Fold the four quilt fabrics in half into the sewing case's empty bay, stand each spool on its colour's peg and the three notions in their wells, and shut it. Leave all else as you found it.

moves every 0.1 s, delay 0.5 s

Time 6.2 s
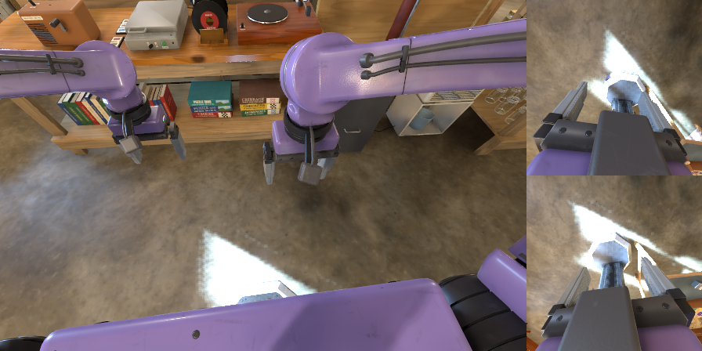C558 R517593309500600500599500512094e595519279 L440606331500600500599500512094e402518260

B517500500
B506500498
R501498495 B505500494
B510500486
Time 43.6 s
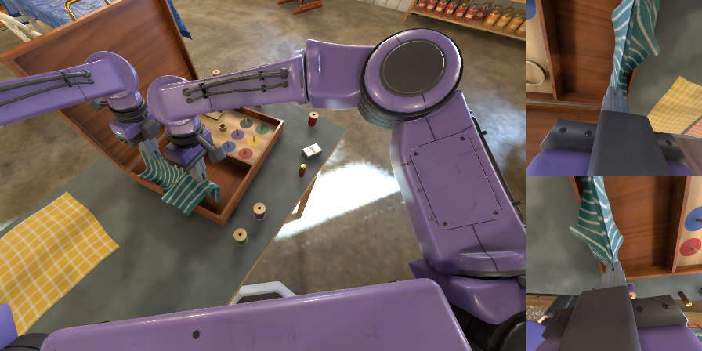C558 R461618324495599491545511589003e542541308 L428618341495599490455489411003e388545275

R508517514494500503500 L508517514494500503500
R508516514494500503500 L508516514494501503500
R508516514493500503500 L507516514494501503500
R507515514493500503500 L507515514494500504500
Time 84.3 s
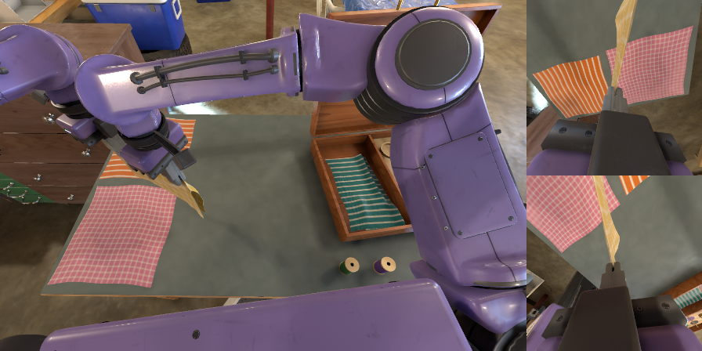C558 R455599311500600500545500589002e538534303 L422599329500600500453500411002e378543257

hold
hold
hold
hold
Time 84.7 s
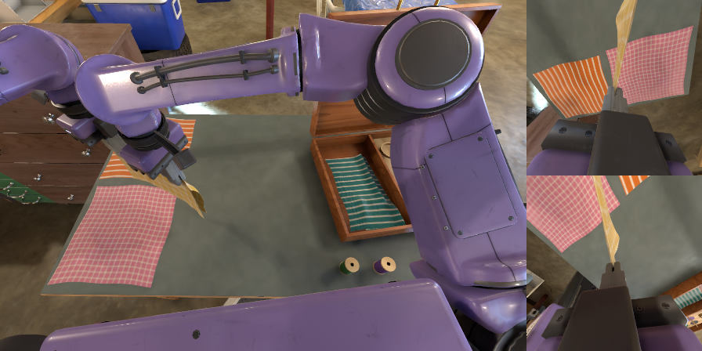C558 R455599311500600500545500589002e538534303 L422599329500600500453500411002e378543257

hold
hold
B500500498
B500500492
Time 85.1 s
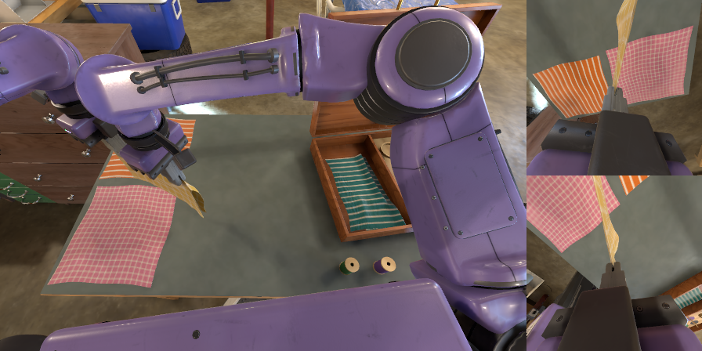C558 R455599311500600500545500589002e538534303 L422599329500600500453500411002e378543257

B500500482
B500500471
R502500501 B500500461
L502500501 B500500452
B500500443
B500500436
R501500500500501500500 B500500429
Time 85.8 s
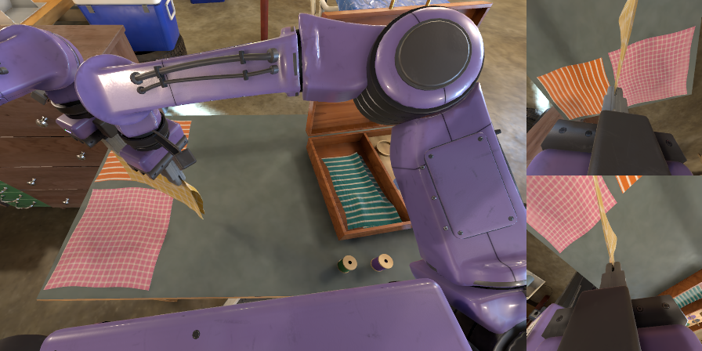C557 R455599311500600500545500589002e538534303 L422599329500600500454500411002e378543256

L501499501 B500500424
B500500420
B500500417
B500500415
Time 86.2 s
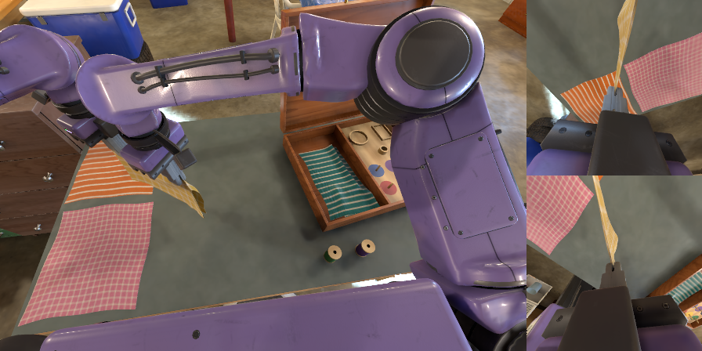C558 R455599311500600500545500589002e537534304 L422600329500600500453500411002e377543254

B500500415
B500500416
B500500418
B500500422
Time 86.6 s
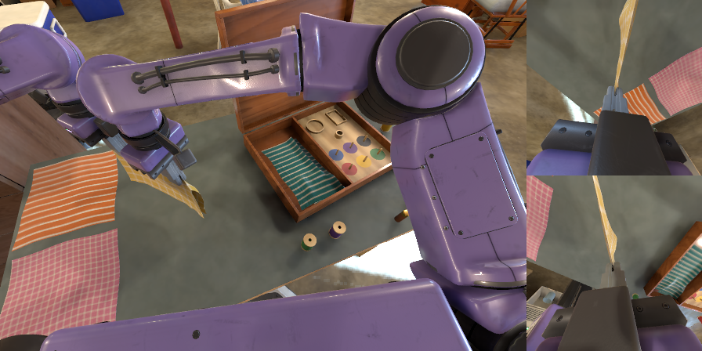C558 R455600311500600500546500589002e536534304 L422599329500600500454500411002e377543254

B500500427
L500500499 B500500433
B500500439
B500500448
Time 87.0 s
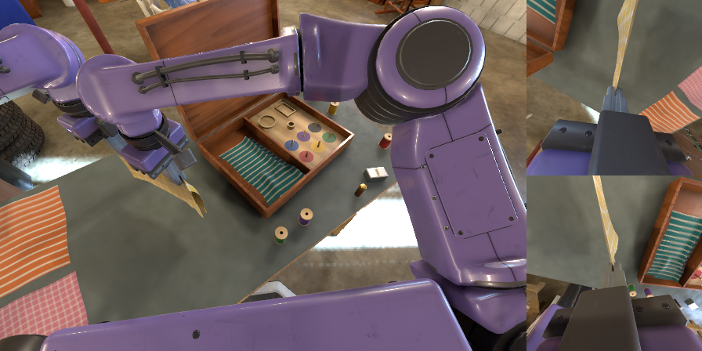C558 R455600311500600500546500589002e536534304 L422599329500600500453500411002e377543254

B500500457
L499500499 B500500466
B500500476
B500500487
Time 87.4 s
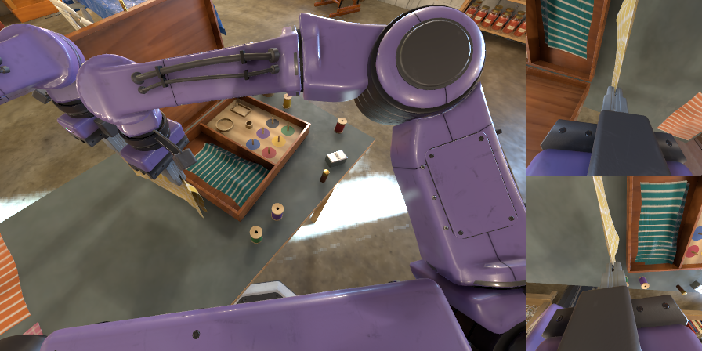C558 R455600311500600500546500589002e536534303 L422599329500600500453500411002e377543255

R499500499 L498500499
hold
hold
hold
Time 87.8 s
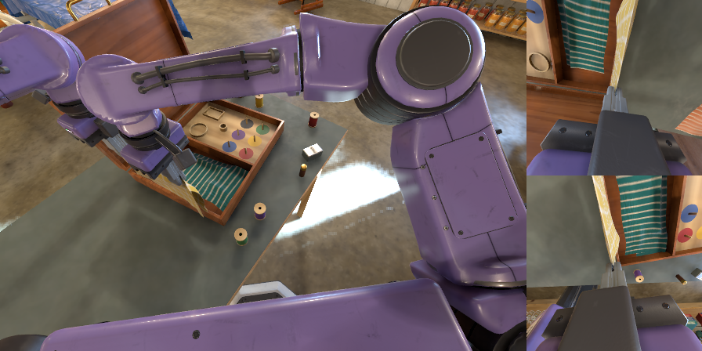C558 R455600311500600500546500589002e537534303 L422599329500600500453500411002e378543256

hold
R501504502 L500504502
R500509504 L500509503500499500500
R500516507500499500500 L500516506
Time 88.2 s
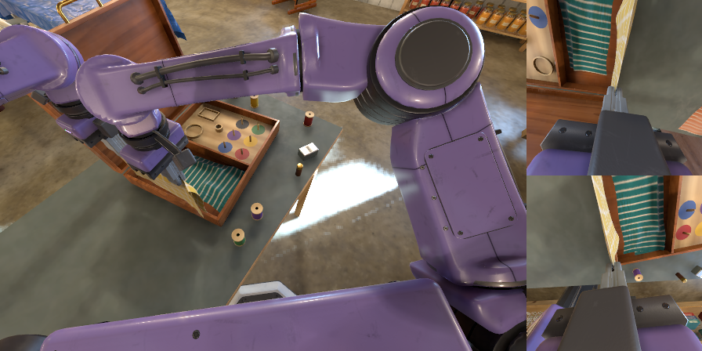C558 R455600311500600500546500589002e538534303 L422600328500600500454500411002e378543257

R500520509 L500520508500498500500
R501522511500498500500 L500522510
R502523512 L501523511
R504522513499499501500 L503522512499499501500
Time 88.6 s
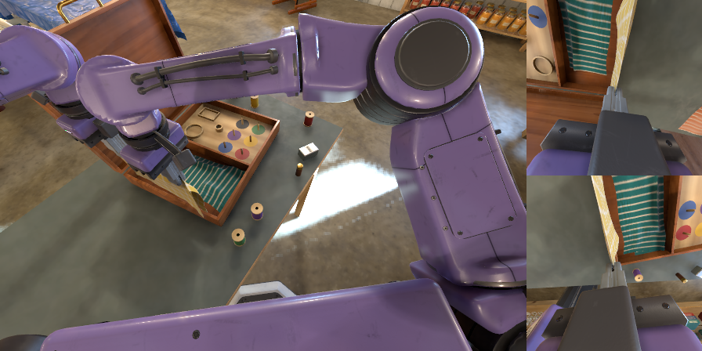C558 R455600312500600500546500589002e538534303 L422600329500600500453500411002e378543257

R505522514497499502500e506518512 L504522513498499502500
R506521515495500502500e509520513 L506521514496499503500
R507520516494500503500 L507520515495500503500
R507519516494500503500 L508519516494500503500
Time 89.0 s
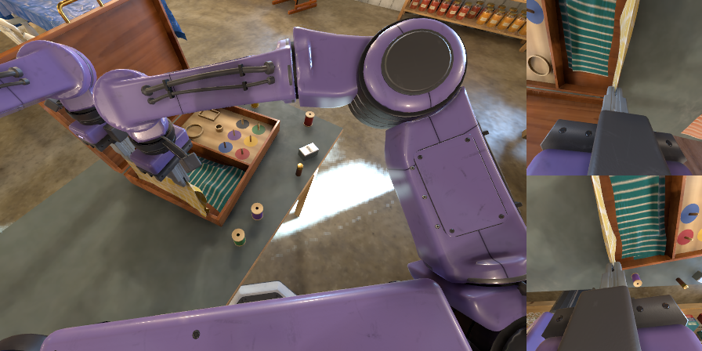C558 R455605314500600500545500589002e537537304 L422605331500600499455500411002e378544260

R508518516494500503500 L508518516494500503500
R508518515494500503500 L508518516494500503500
R508518516493500503500 L508518515494500503500
R508518516493500504500 L508518516494500503500
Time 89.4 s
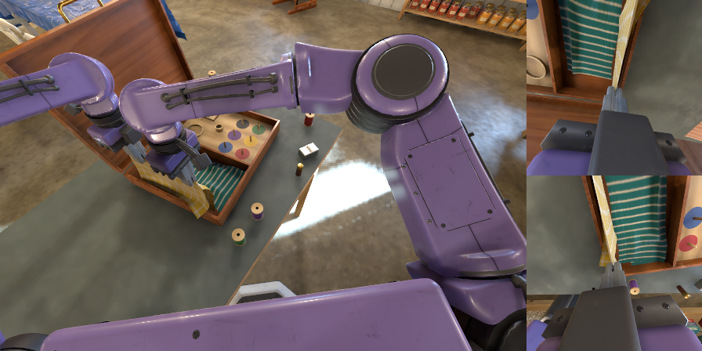C558 R457613318499600497544503590002e539542308 L423613335499600497456497410002e381545265

R508518516493500504500 L508517516493500503500
R508517516493500504500 L508517516493500504500e524512527
R508517516493500504500 L508517516493500504500
R508517517492500504500 L508517516493500504500
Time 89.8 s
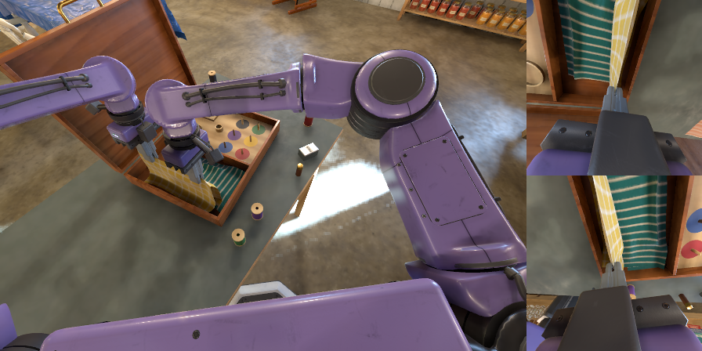C558 R459619324495599489543512589002e542548311 L425620341495599489456488411002e388545275

R509516517492500504500 L508516517492500504500
R509516517492500504500 L508516517492500504500
R509516517492500504500e503525505 L508516517492500505500
R509516516491500504500 L508516517492500505500
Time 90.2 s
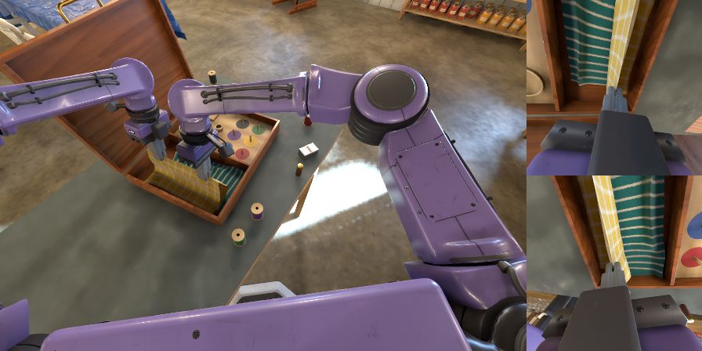C558 R462625329491598481543521588002e545554314 L428625346491598481457479412002e395547283

R508515516491500504500 L508515516492500504500
R507513514493500503500 L507513514493500503500
R505510510495500503500 L506510510495501503500
R503506506 L503506506497501502500
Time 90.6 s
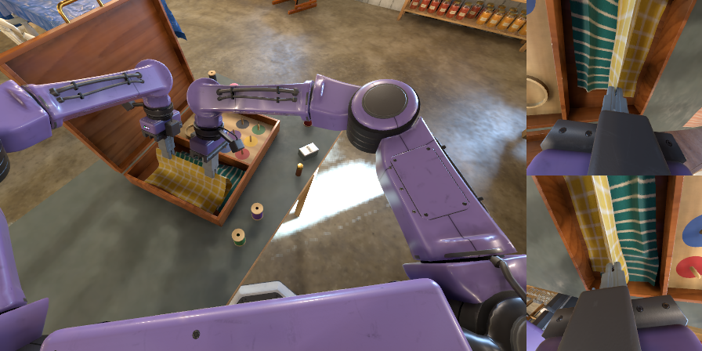C558 R464631335486595473541530586002e547561316 L431631351487595472458469414002e405552292

hold
R501500501499500500500
L500500500
hold
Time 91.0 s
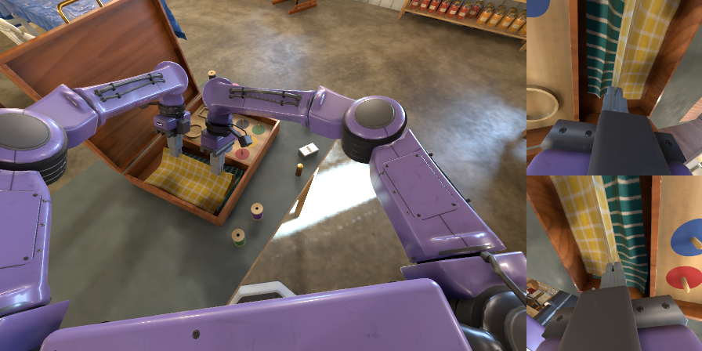C558 R467635339483592465540539583002e547568317 L433635356483592464460461417002e417560299

hold
R500500500500500500522 L500500500500500500522
R500499501 L501499501
L501499501500499500500
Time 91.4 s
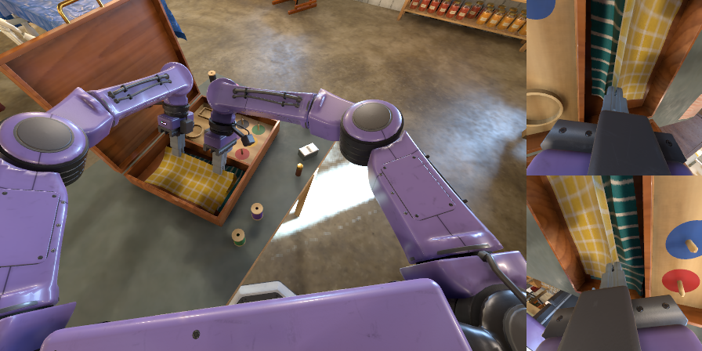C558 R467637341481591462539542582002e547570317 L434637357481591462460458419002e421563301

R501499502 L501499502
hold
hold
hold
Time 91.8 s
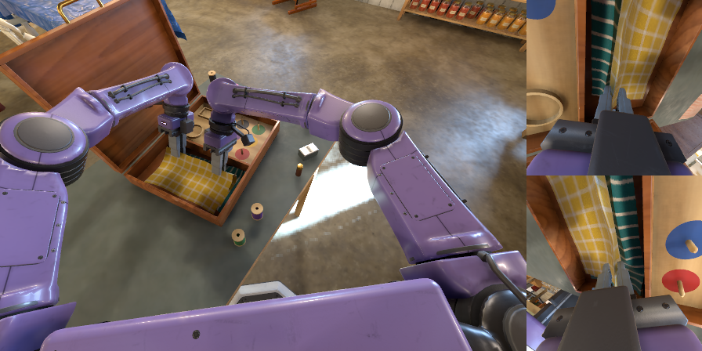C558 R467637341481591462539542582024e546570317 L434637358481591462460458419024e421563301

hold
R501492502 L502492502
R501483503500501500500 L502484504
R502472504 L503472504500501500500
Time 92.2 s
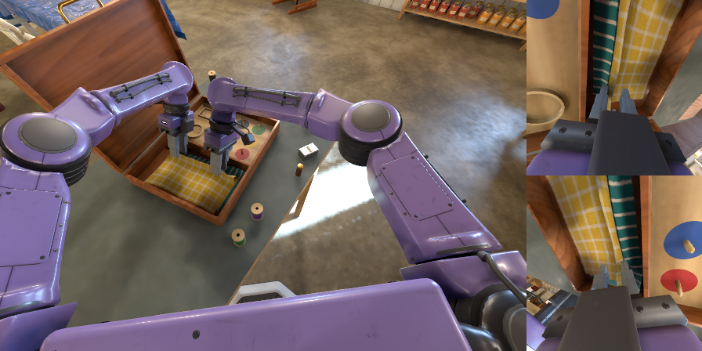C558 R468636342481591462539542582024e546570317 L434636358482591462461458418024e422563301

R501465501501501499500 L501465501
R498464493504500498500e504477499 L498464493503501499500
R494467485507500496500e504473497 L493467485507500497500
R490471476511500495500e503472497 L489471477511500495500
R487474471513500494500 L487473471513500493500e440466462
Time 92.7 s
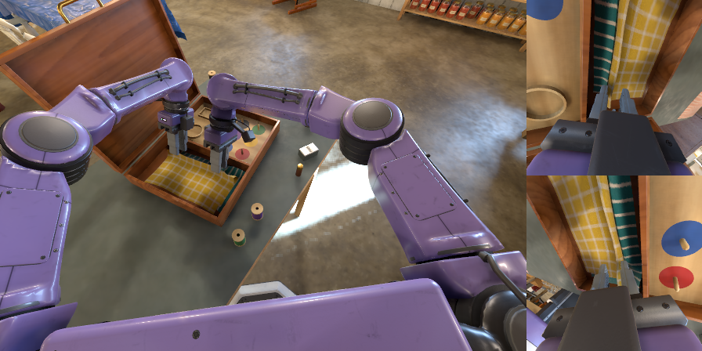C558 R468633342481591462540542581024e546569316 L434634359482591462461458418024e423563301

R486475468513500493500 L487474468513500493500
R486476467513500493500 L487475467513500493500
R486476467512500494500 L487476467512500493500
R487476468512500494500 L487476467512500493500
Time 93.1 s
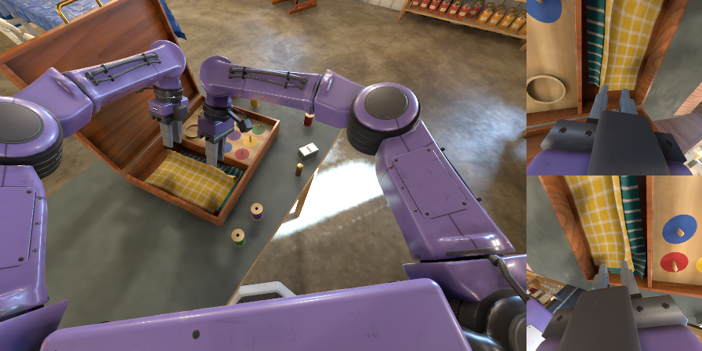C558 R467622340483593466541537583024e547562316 L433623357483592466459462417024e419555298

R486476467512500494500 L487476467512500493500
R487477468512500494500 L487476468512500494500
R488480472511500495500 L488480472510500495500
R491485479508500496500e487483486 L491485479507500496500
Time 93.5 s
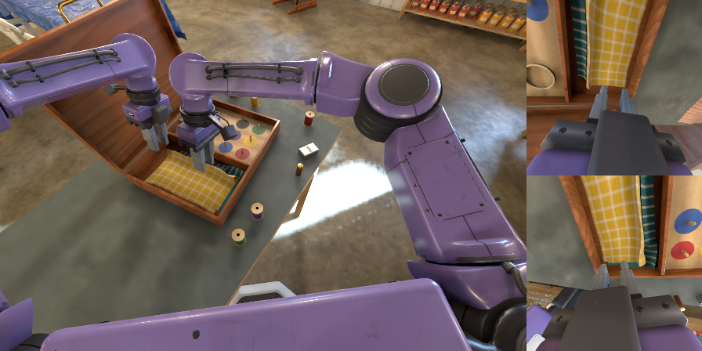C558 R463615332490597479543523587024e547552314 L430615348489597479457476413024e400544286

R495491488 L495491488504500498500
L498496495
hold
R500499500500500500500
